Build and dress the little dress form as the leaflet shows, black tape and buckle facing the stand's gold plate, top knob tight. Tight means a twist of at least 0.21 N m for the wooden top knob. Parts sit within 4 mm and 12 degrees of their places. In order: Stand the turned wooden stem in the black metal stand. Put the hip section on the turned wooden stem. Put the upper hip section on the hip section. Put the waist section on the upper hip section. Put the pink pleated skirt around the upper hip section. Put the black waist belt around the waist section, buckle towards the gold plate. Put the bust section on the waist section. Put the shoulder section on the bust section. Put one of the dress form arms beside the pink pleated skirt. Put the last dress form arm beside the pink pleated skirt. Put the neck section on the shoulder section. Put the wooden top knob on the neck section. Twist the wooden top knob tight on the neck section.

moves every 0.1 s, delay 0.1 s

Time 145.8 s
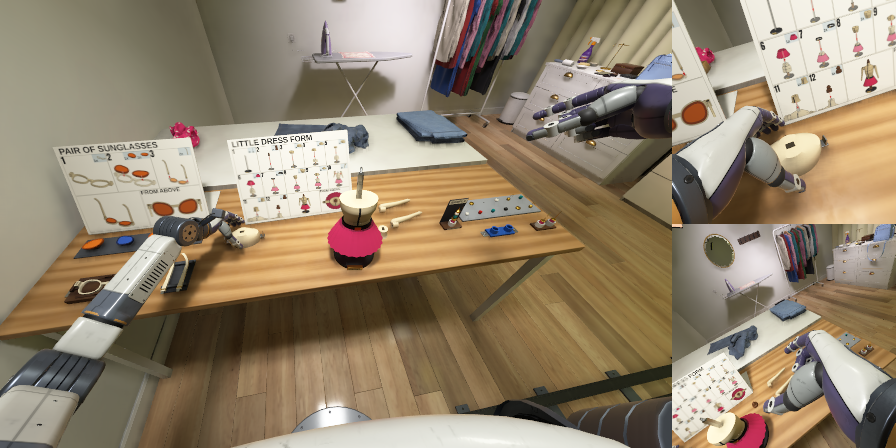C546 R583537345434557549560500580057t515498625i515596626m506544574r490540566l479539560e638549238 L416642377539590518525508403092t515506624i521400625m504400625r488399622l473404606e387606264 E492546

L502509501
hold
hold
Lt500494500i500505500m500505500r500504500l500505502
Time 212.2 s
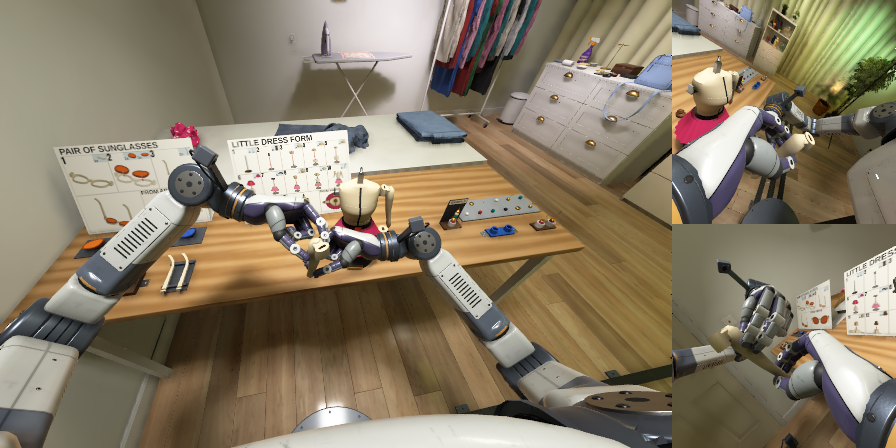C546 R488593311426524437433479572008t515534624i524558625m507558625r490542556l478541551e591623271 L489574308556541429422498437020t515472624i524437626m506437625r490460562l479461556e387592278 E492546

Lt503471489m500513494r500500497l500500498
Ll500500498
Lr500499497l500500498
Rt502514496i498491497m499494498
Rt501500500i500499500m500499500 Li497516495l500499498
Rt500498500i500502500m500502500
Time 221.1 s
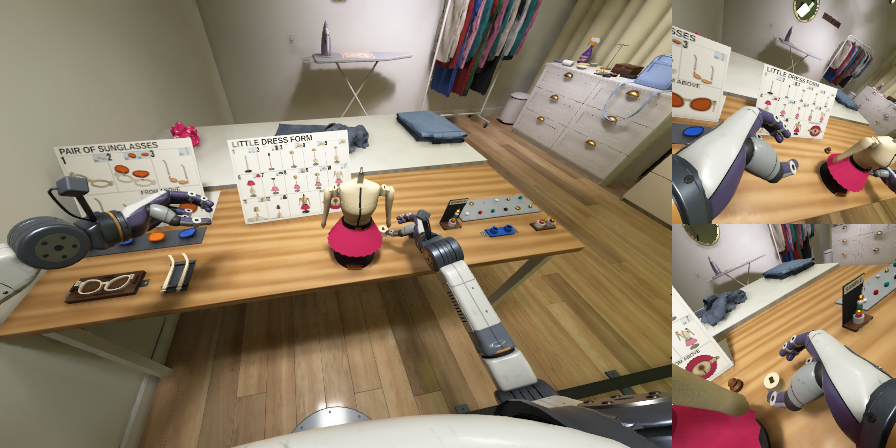C546 R547634378438557553565500576059t515510625i523584626m507584625r490540566l479539560e586629258 L422586340582550528532501405035t515479625i523428626m506428625r490459566l479461559e358566230 E492546

L474516473498488504500
L480516475498489503500
L489516479498491502500
L496517483498492502500
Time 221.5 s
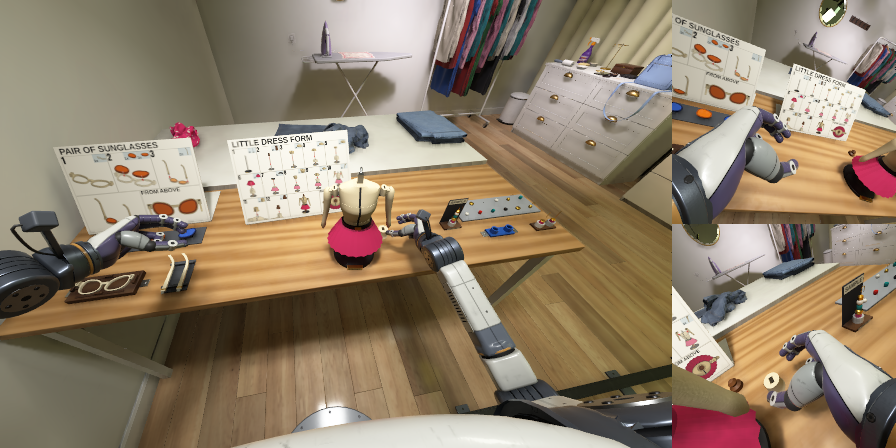C546 R547634378438557553565500576059t515510625i523584626m507584625r490540566l479539560e586629258 L411593330574555539547500412035t515478624i523428626m506428625r490459566l479461559e357549216 E492546

L500518486499493502500
L500515490499494502500
L500508495
L500502498500499500500
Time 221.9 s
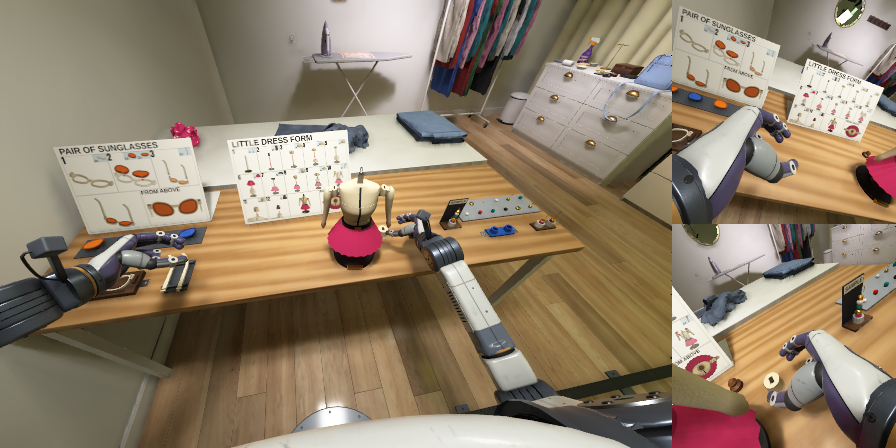C546 R547634378438557553565500576059t515510625i523584626m507584625r490540566l479539560e586629258 L411599325569557545554500416035t515479625i523428626m506428625r490459566l479461559e358547212 E492546

hold
hold
hold
R494511506
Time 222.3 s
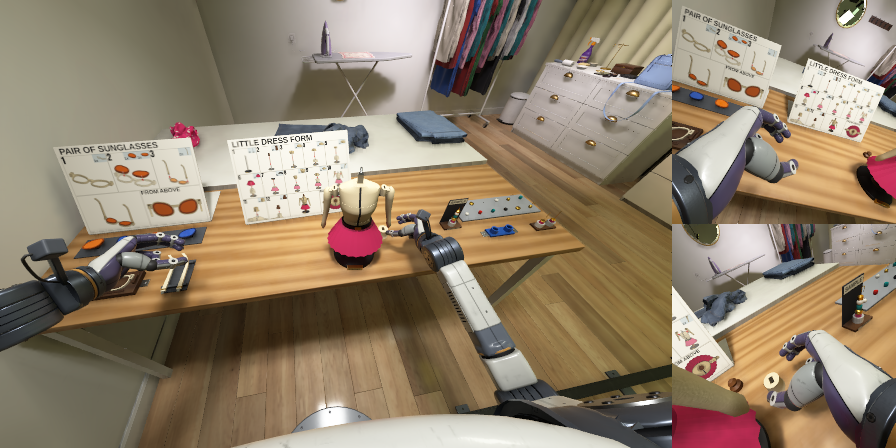C546 R547634378438558553565500576059t515510625i523584626m507584625r490540566l479539560e586629258 L411599325569557545555500416035t515479625i523428626m506428625r490459566l479461559e358547212 E492546

R489521511
R486525513 L500500501
R488520511
R490517508
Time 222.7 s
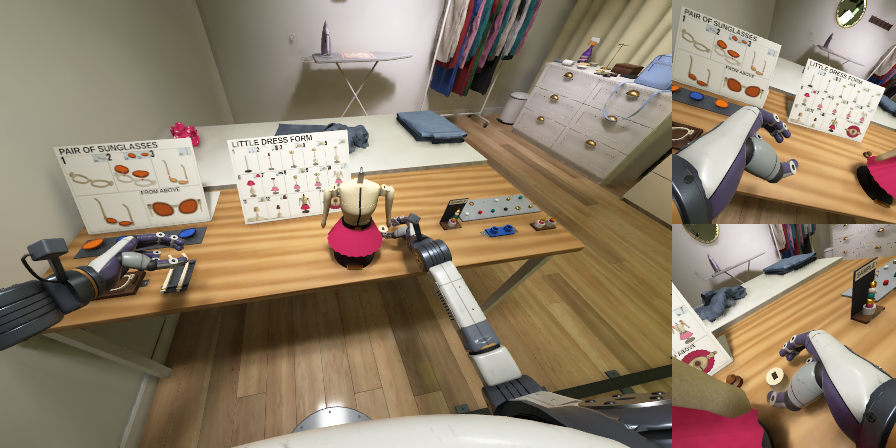C546 R543642382437557553565500576059t515510625i523584626m507584625r490540566l479539560e582630259 L411599325569557545555500416035t515479625i523428626m506428625r490459566l479461559e358547212 E492546

R493513506
R496507504
R498502502
hold
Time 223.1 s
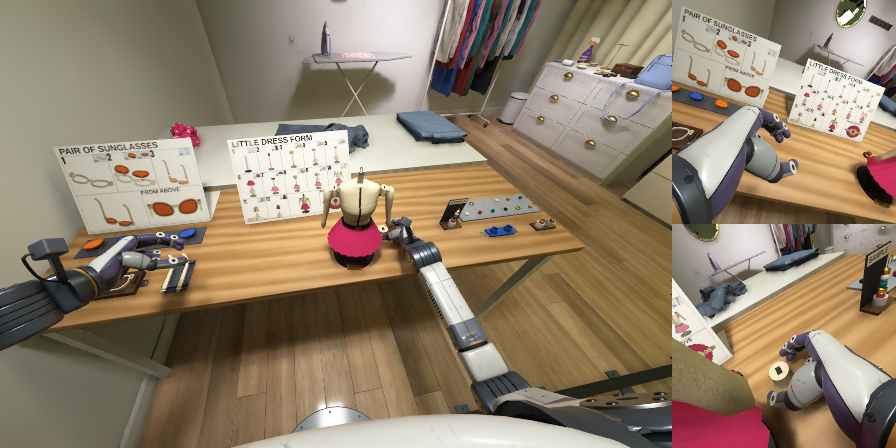C546 R541646385438557553565500576059t515510625i523584626m507584625r490540566l479539560e578632261 L411599325569557545555500416035t515479625i523428626m506428625r490459566l479461559e358547212 E492546

Rt500506500i500496500m500495500
hold
Ri500496500m500495500
Rt500504500i500495500m500495500
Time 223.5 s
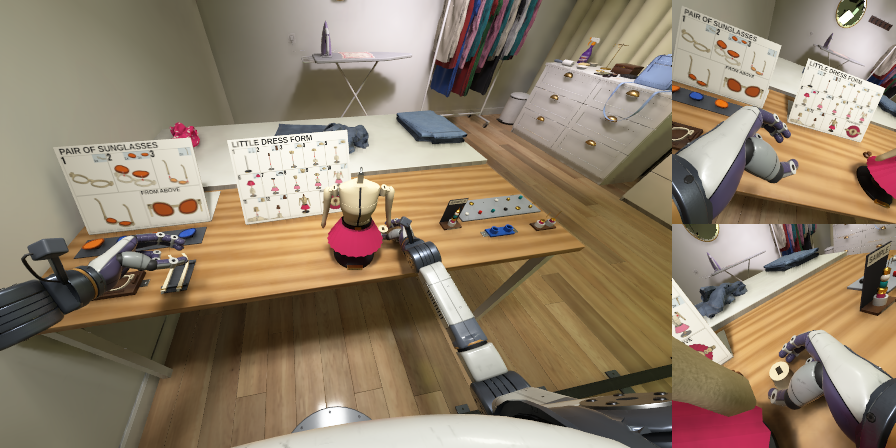C546 R541646385438558553565500576050t515515625i523581626m507580625r490540566l479539560e577632261 L411599325569557545555500416035t515479625i523428626m506428625r490459566l479461559e358547212 E492546

Rt500504500i500495500m500495500
Rt500504500i500494500m500495500
Rt500504500i500494500m500495500
Rt500504500i500493500m500495500
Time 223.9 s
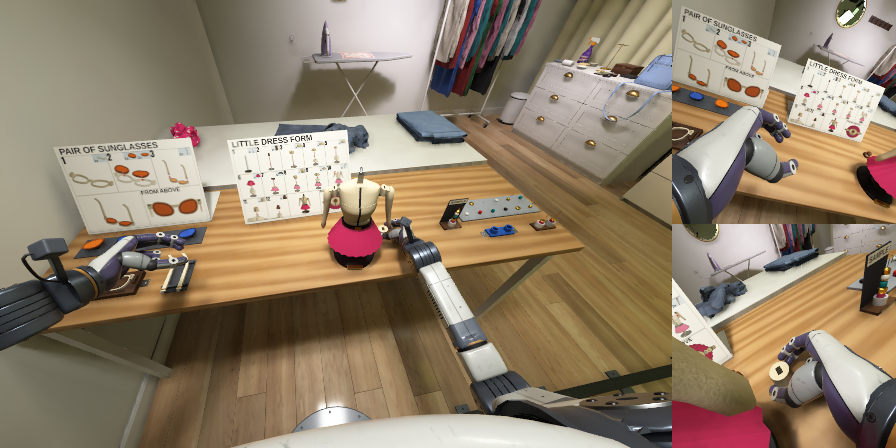C546 R541646385438557553565500576040t515519625i523574626m507574625r490540566l479539560e577632261 L411599325569557545555500416035t515479625i523428626m506428625r490459566l479461559e358547212 E492546

Rt500505500i500493500m500495500
Rt500500499i500493500m500499500
Rt500502499i500498499m500499499
Rt501513497i500495498m499494498r500500499l500500499
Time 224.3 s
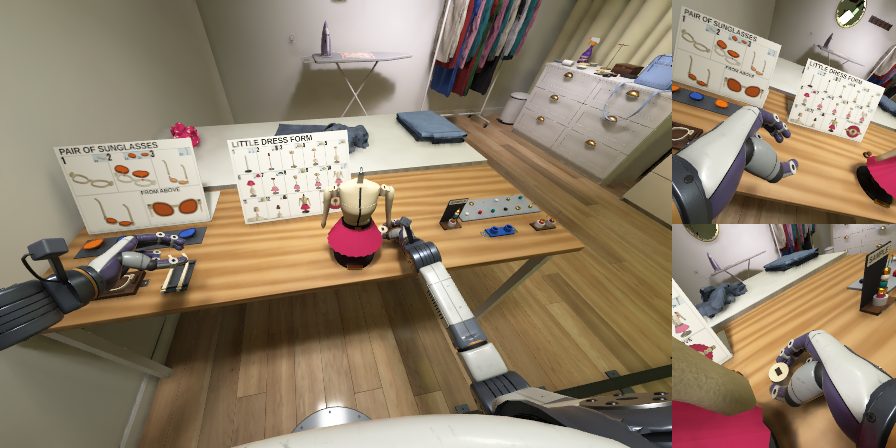C546 R541646385438557553565500576034t515520625i524567626m507570626r490540566l479539560e577632261 L411599325569557545555500416035t515479625i523428626m506428625r490459566l479461559e358547212 E492546

Rt502525494i499490497m499489497r500500497l500500497
Rt503531491i498486496m499486495l501500497
Rt502529491r500500497
Ri498485496m500486495r500500497l501501498
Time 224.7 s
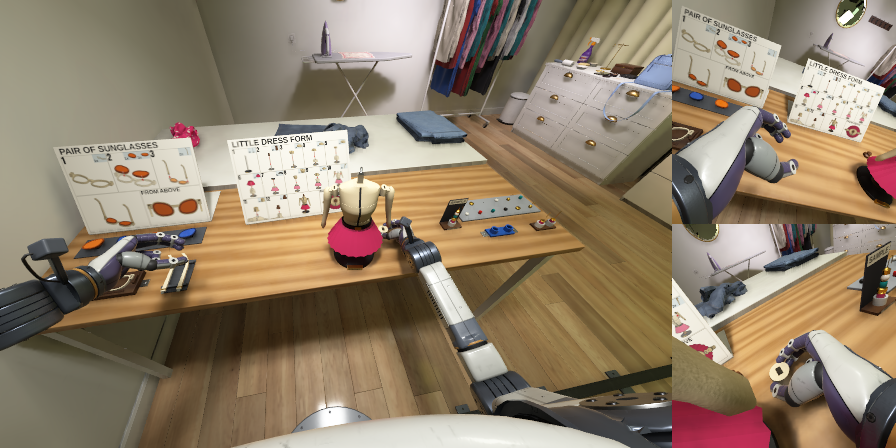C546 R541646385438557553565500576030t515523624i524567625m506570625r490540563l479539557e577632261 L411599325569557545555500416035t515479625i523428626m506428625r490459566l479461559e358547212 E492546

R500501500r500500497l500500498
Rr500500497l500500498
Ri498485495r500500497l500500498
hold
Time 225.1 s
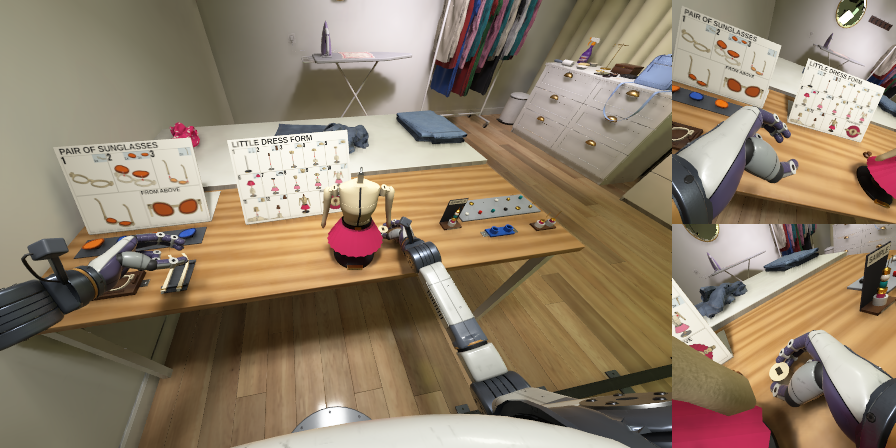C546 R541646385438558553565500576030t515523624i524567626m507570625r490540560l479540554e577632261 L411599325569557545555500416035t515479625i523428626m506428625r490459566l479461559e358547212 E492546

R501493500r500501498l500501498e506497502
R502481500500499500500
R504466499501494500500
R506457498500488500500t503528491r499501499l500501499
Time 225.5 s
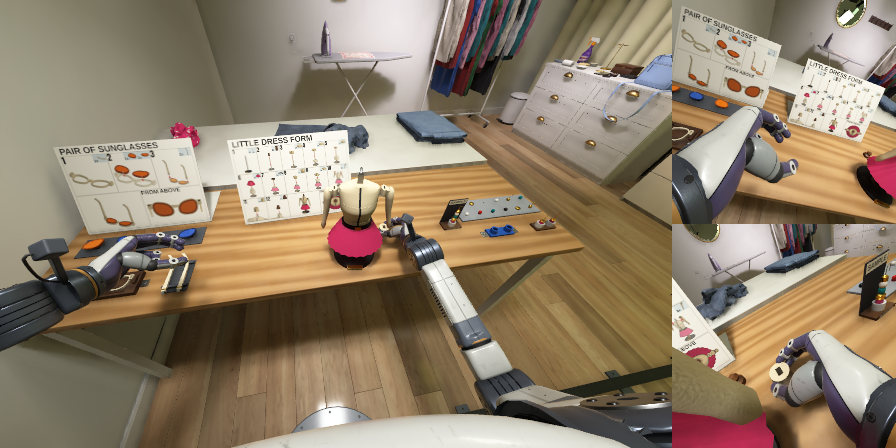C546 R541641384437557552564500577030t515523624i524566625m507569625r491541558l479541552e579631262 L411599325569557545555500416035t515479624i523428626m506428625r490459566l479461559e358547212 E492546

R509453497500484500500
R509456498500481500500
R507461498500480500500r500501499l500500499
R505464499500479500500
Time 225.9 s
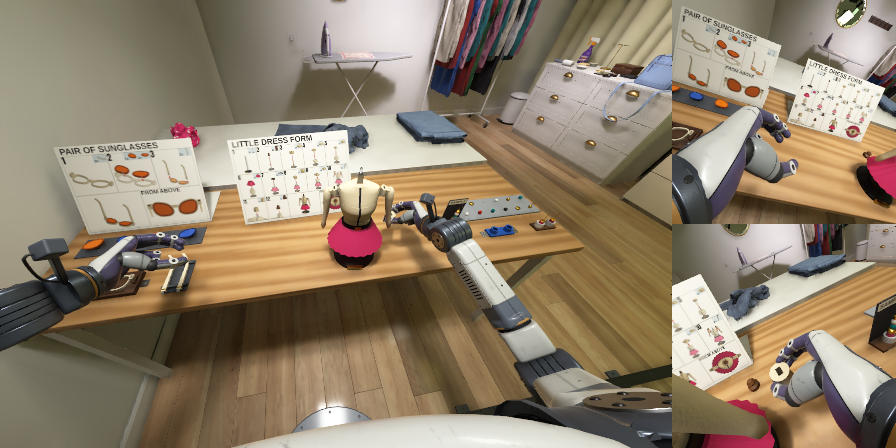C546 R544624383427558537545500589030t515523624i524566625m507569625r490541557l478542552e597621268 L411599325569557545555500416035t515479625i523428626m506428625r490459566l479461559e358547212 E492546

R503466499500480500500
R503466500500480500500
R501466500499480500500
R499466500500480501500
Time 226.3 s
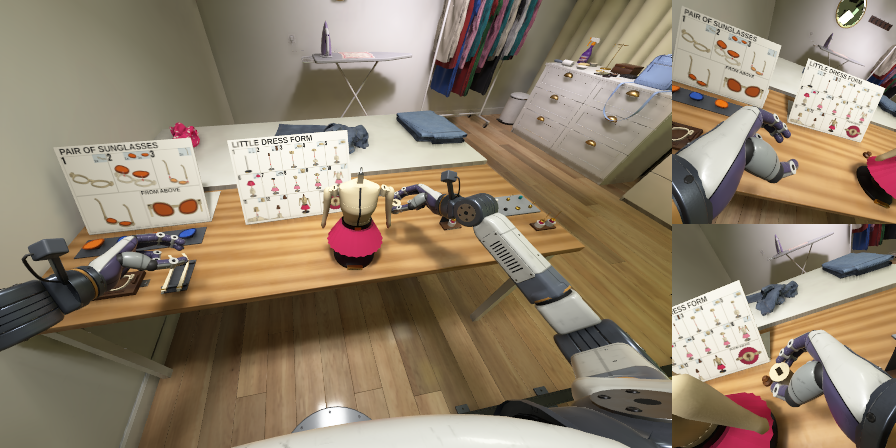C546 R544610382420558516519500598030t515523624i524566625m507569625r490542556l478541551e611605276 L411599325569557545555500416035t515479624i523428626m506428625r490459566l479461559e358547212 E492546

R496465500500480501500
R494465500500480500500
R491463500500479500500
R489463500500480500500
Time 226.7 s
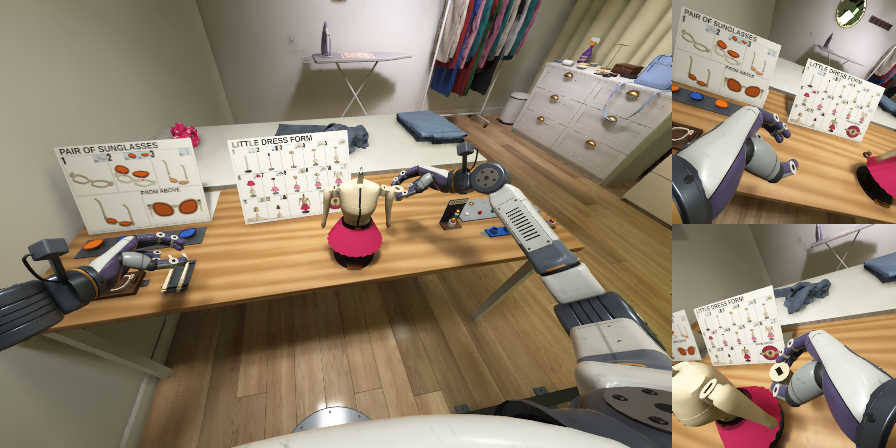C546 R543596381419558493491500600030t515523624i524566625m507569625r490542556l478541551e611598285 L411599325569557545555500416035t515479625i523428626m506428625r490459566l479461559e358547212 E492546

R486462499500480500500
R484461498500480500500t504528491r500501500
R480459497500480500500
R477459496500481500500
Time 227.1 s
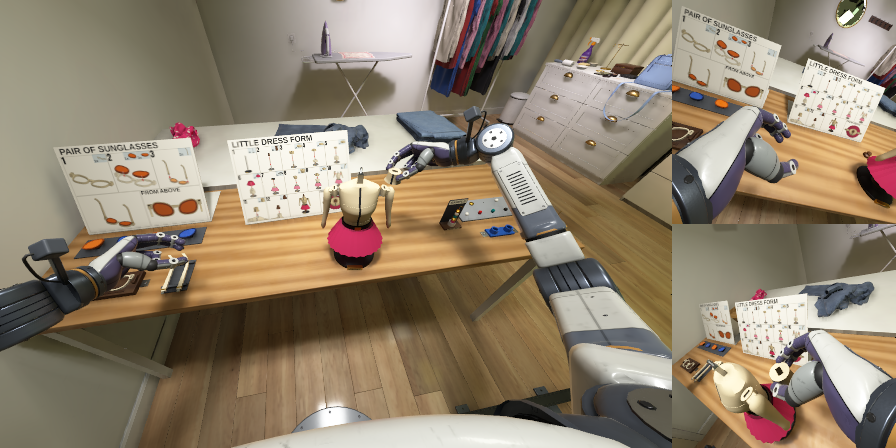C546 R537581379424558470464500593030t515523624i524566625m507569625r490543556l478541551e604591298 L411599325569557545555500416035t515479624i523428626m506428625r490459566l479461559e358547212 E492546

R472458493500481500500
R468458489500481500500
R464463484500482500500
R462472478500484499500
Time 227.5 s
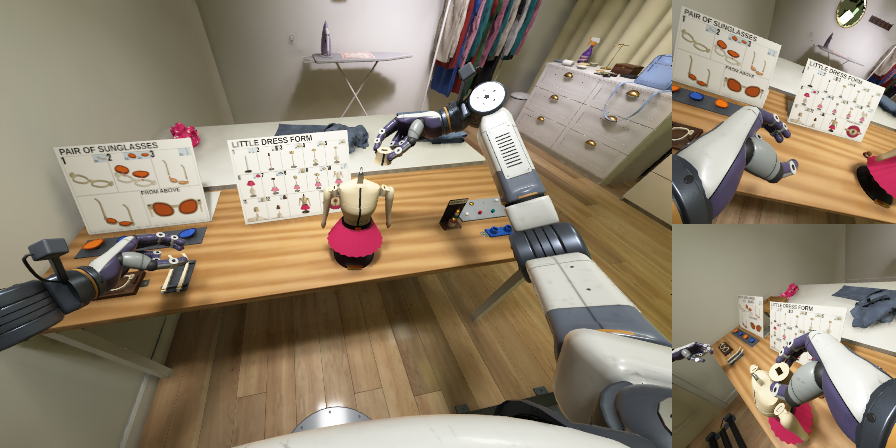C546 R526564375435558451440500580030t516523624i524566625m507569625r490543556l478541551e594581311 L411599325569557545555500416035t515479625i523428626m506428625r490459566l479461559e358547212 E492546

R466488477500489500500
R476505481500494500500
R488513488
R496509495
